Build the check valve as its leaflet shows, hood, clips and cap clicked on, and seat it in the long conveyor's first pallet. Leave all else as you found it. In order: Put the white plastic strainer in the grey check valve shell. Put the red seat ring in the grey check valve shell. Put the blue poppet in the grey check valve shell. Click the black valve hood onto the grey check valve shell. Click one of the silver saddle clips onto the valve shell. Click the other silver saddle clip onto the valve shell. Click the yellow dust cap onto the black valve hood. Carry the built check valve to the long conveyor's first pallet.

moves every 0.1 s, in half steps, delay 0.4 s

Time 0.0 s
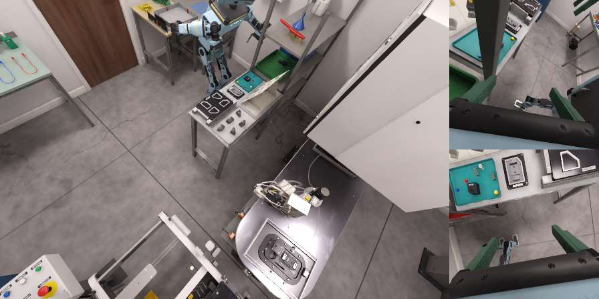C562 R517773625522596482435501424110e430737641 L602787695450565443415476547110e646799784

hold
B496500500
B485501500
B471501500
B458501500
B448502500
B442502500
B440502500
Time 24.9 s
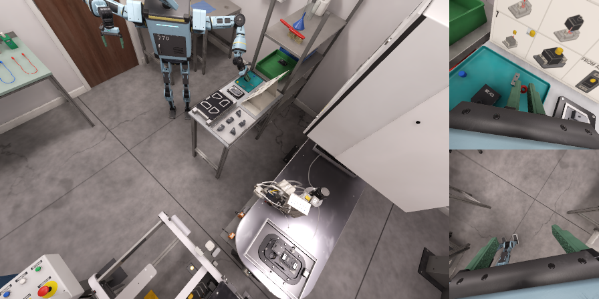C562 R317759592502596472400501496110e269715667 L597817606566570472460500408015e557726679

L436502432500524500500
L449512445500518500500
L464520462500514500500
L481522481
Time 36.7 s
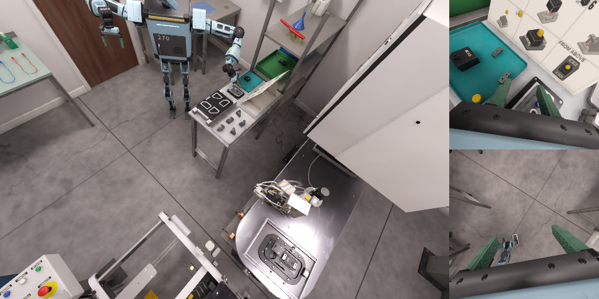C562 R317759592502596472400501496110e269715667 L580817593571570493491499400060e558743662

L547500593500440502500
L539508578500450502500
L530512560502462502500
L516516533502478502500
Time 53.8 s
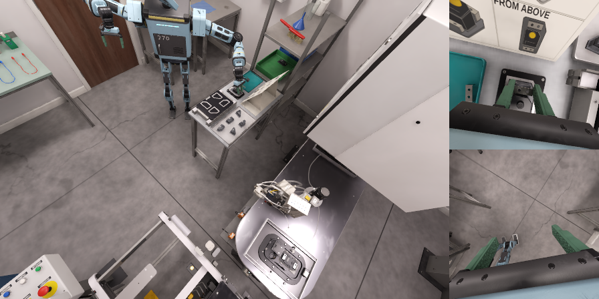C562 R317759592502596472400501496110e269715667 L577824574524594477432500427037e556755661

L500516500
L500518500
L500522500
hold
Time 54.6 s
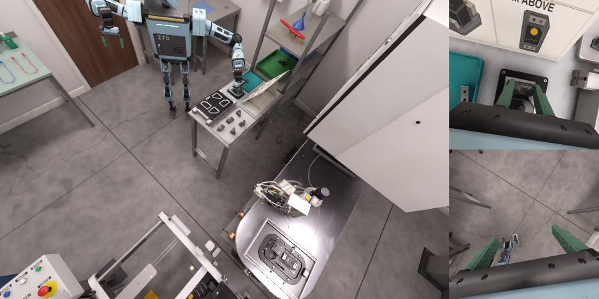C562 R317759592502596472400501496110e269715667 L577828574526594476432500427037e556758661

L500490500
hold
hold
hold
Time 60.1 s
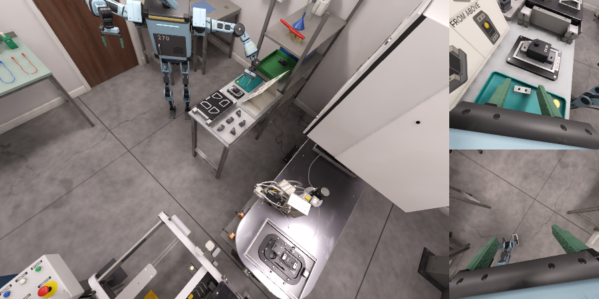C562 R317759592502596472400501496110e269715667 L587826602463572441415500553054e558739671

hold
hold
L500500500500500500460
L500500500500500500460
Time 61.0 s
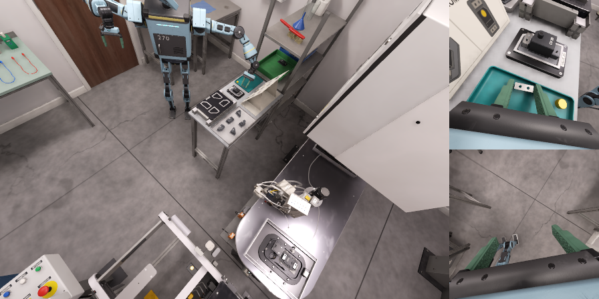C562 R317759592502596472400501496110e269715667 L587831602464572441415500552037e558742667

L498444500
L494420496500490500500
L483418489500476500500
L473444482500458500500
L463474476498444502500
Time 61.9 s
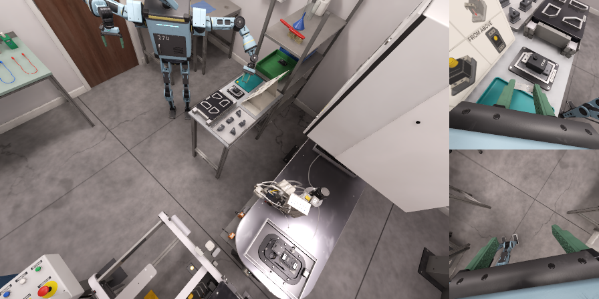C562 R317759592502596472400501496110e269715667 L584814599475573436407500537037e557729682

L465500478500442500500
L461502480500438500500e506496458
L459506484500436500500
L457512486500436500500
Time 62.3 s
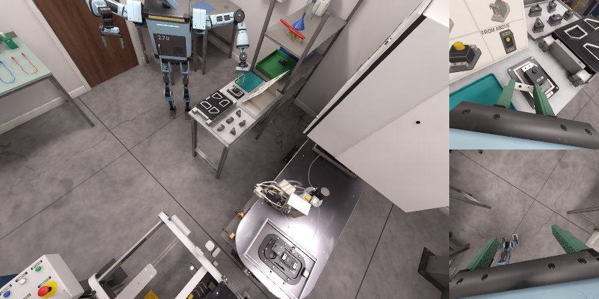C562 R317759592502596472400500496110e269715667 L575813594506572431400500491037e555720685

L467528490500450500500
L480546493502468500500
L492544496500484498500
L498532500500494498500
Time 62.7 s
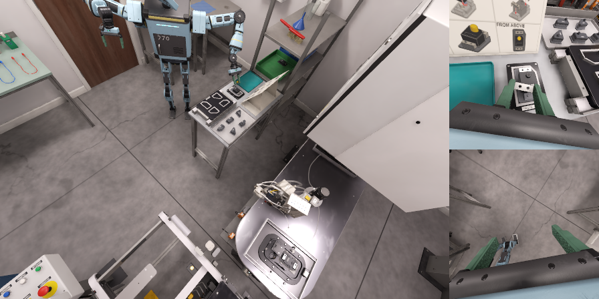C562 R317759591502596472400501496110e269715667 L567813590536572440415499448037e556719676

L500516500
L502506500
L500502500
hold
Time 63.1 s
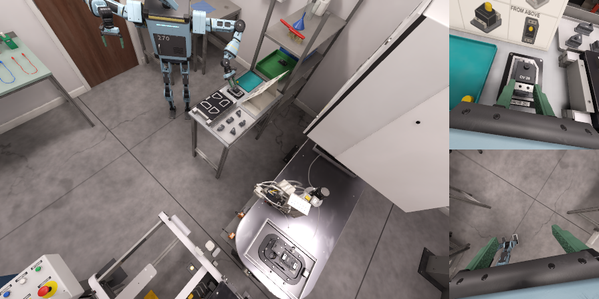C562 R317759591502596472400501496110e269715667 L562821588550572452431500427037e558733669

hold
hold
hold
L500508498500498500500
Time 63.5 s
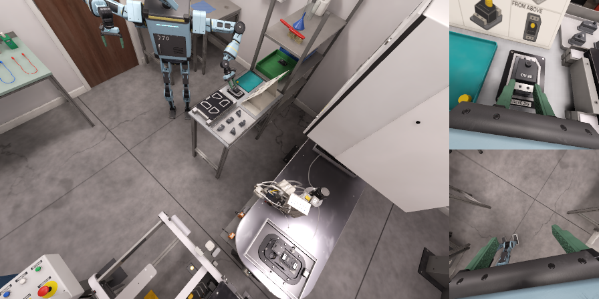C562 R317759592502596472400501496110e269715667 L562823588551572452432500427037e558735668

L502516496
L502520498
L500518500
L500516500
L500518500
hold
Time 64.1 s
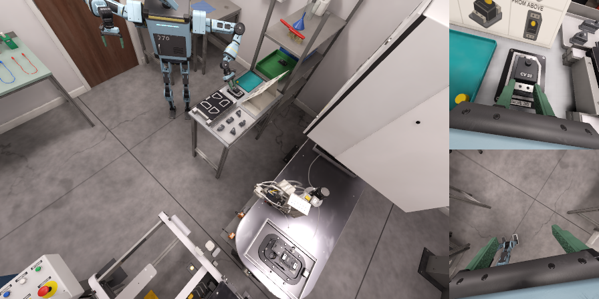C562 R317759592502596472400501496110e269715667 L562826588551572453432500427037e558736668

hold
L500508500
L500500500
L500496500
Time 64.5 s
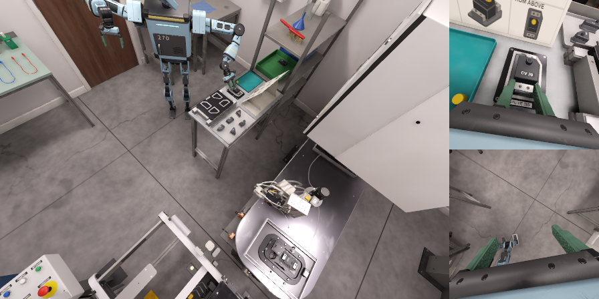C562 R317759592502596472400501496110e269715667 L562827588552571452432500426037e558738667

L500492500
hold
L500494500
hold
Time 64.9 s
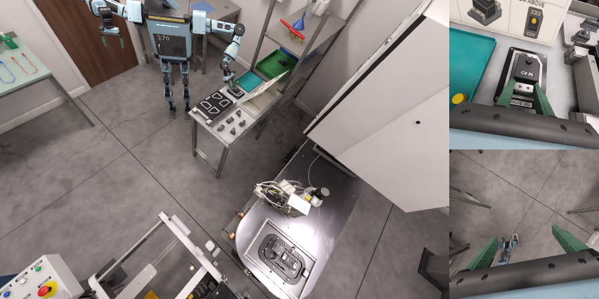C562 R317759591502596472400501496110e269715667 L562827588551572453432500427037e558738667

hold
hold
hold
hold
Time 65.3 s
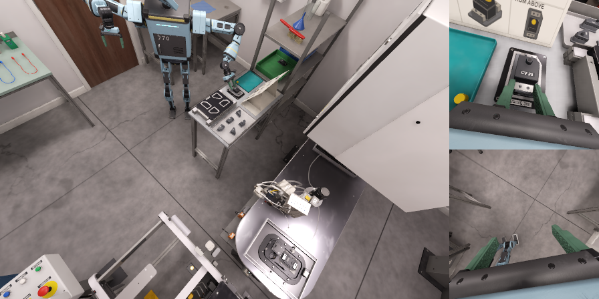C562 R317759592502596472400501496110e269715667 L562826588551572453432500427037e558737667

L500504500
L500508500500500500510
L500508500500500500508
hold
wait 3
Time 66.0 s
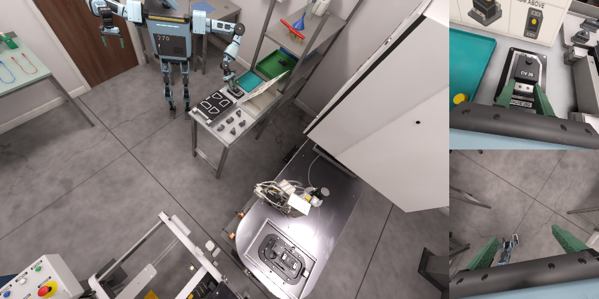C562 R317759592502596472400501496110e269715667 L562827588551572453432500426045e558737667

L500474500
L500448504500496500500
L511436519500478504500
L520446541502460508480
L529466554503446510500
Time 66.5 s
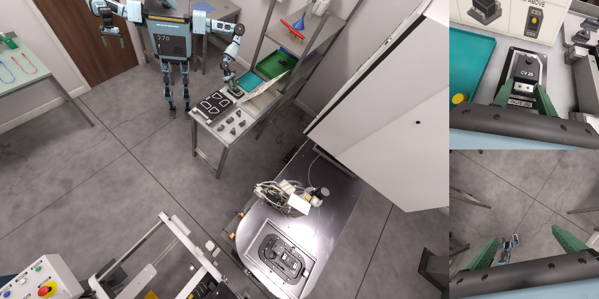C562 R317759592502596472400501496110e269715667 L562827588551572453432500427045e558738667

L532490562503440510500
L532500564503436510500
L530502564503436510500
L528504563503438510500
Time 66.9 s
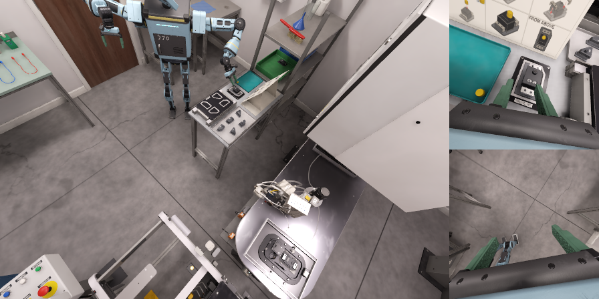C562 R317759592502596472400501496110e269715667 L565814593557574464448499414037e558729670

L525508559505442510500
L521522549502452508500
L514534535502466506500
L507534520502480504500
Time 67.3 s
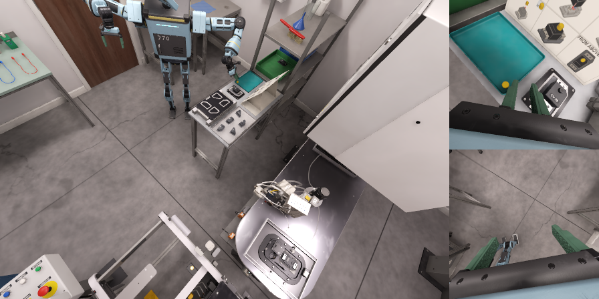C562 R317759592502596472400501496110e269715667 L571814607561579493492498400025e558727671

L502524508
L498514502
L500504500
hold
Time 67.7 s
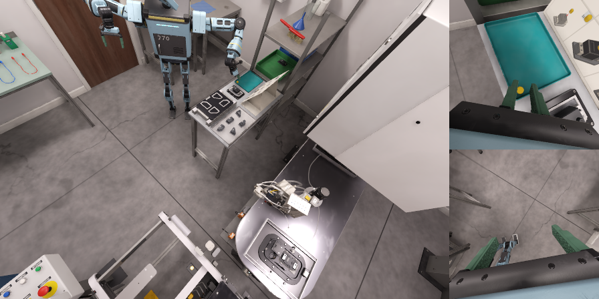C562 R317759592502596472400501496110e269715667 L575818616556582513522500403025e558729671

hold
hold
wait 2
L502516498
L502534498
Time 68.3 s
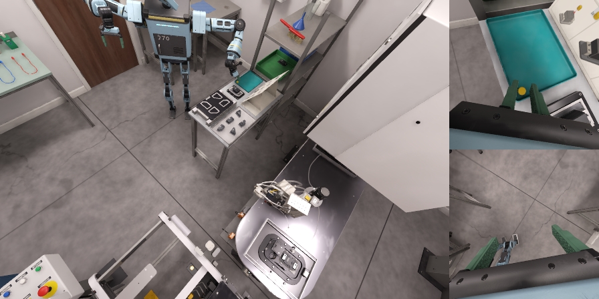C562 R317759592502596472400501496110e269715667 L575822617555582515526500403025e558731670

L502540498
L500534500
L500526500
L500516500
L500508500
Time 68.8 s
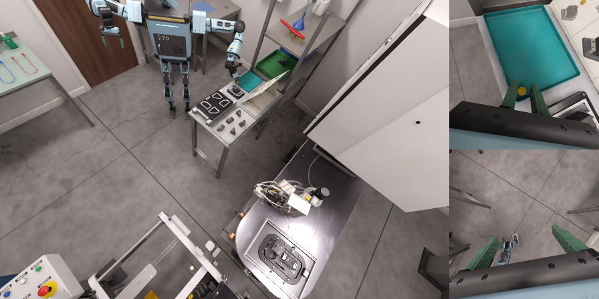C562 R317759592502596472400501496110e269715667 L575826617555582515525500403025e558733669

hold
hold
L500500500500500500475
hold
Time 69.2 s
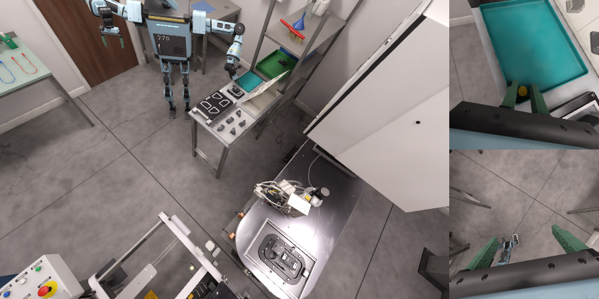C562 R317759592502596472400501496110e269715667 L576831617555582515526500403025e558737667

hold
hold
hold
hold
L500472500
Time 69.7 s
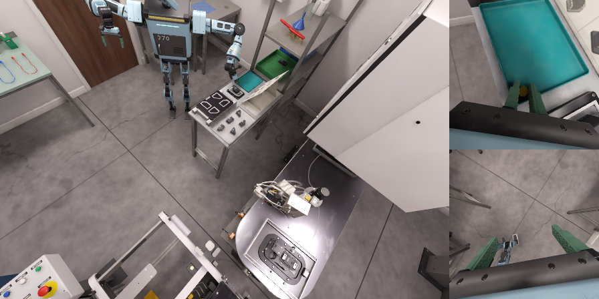C562 R317759592502596472400501496110e269715667 L576831617555582515525500403018e558737667

L500442498
L499418482500508500500
L496418462500518500500
L494446428500536500500
L494478396500550500500
L491498382500558500500
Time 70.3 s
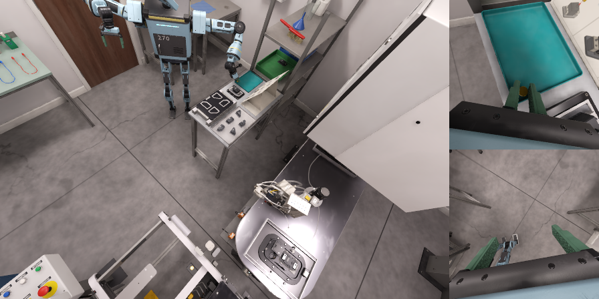C562 R317759591502596472400501496110e269715667 L576825616555582514525500403018e558733669

L491500386500556500500
L492504402498548498500
L494510426498536498500
L495516454498524500500
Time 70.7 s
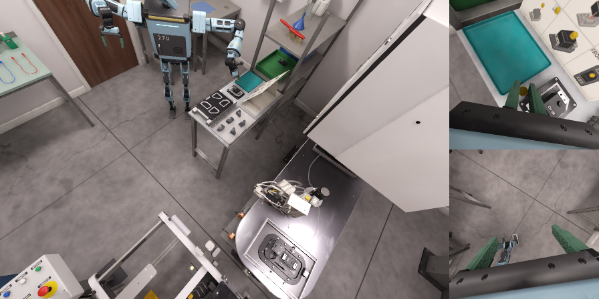C562 R317759592502596472400501496110e269715667 L574813602557582501501500400018e558733668

L497520480
L500514496
hold
hold
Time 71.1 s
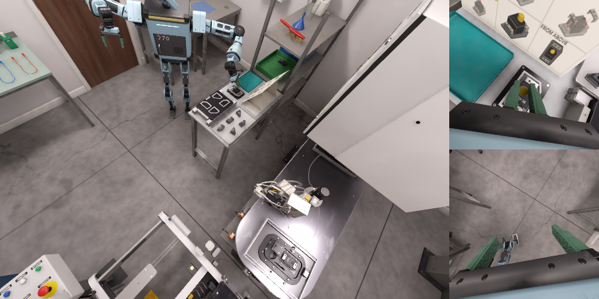C562 R317759592502596472400501496110e269715667 L573814581554582481467500406018e558742662

hold
hold
hold
hold
L502508500
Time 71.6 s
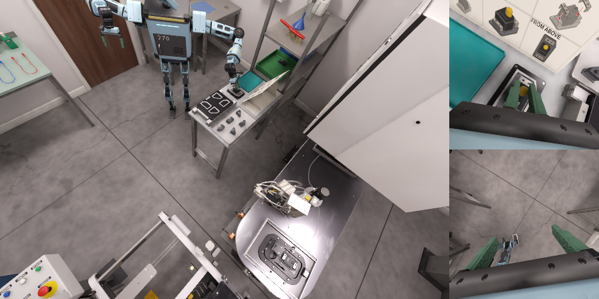C562 R317759592502596472400501496110e269715667 L573817579553582478462500407018e558745661

L504516502
L504520502
L502516500
L500516500
L500518500
L500518500502500500500
L500516500
